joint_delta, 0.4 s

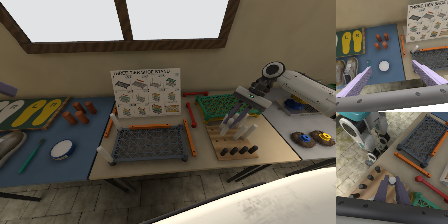R joints 36 72 -33 89 105 -99 -97, 382 -384 156, -16 47 -87, 94 34 0, 21. L joints -16 117 38 103 112 -78 19, 478 368 419, 41 -7 -91, -18 -98 0, 128. Torso joints 396. Base. Head -15 47. Camera 147 -21 584, 66 -18 -73, -26 -97 0

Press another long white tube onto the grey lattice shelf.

R604360468487429462618479 B500500500
